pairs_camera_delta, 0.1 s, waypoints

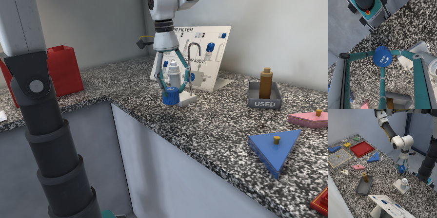R 23 -64 808, 10 90 42, 52 -41 75, 51, tips 0 -31 198, 28 17 199, -27 17 199. Base. Camera 377, -10 -91 -41

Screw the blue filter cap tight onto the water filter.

position x=+0 y=-86 z=+14 rotation rx=-0.2 ry=+0.7 rz=+0.3 grip=-15 thumb thumb_x=+0 thumb_y=+29 thumb_z=-9 index index_x=-39 index_y=-23 index_z=-15 middle middle_x=+38 middle_y=-24 middle_z=-16 | base forward=+0 left=+0 turn_left=+0.0
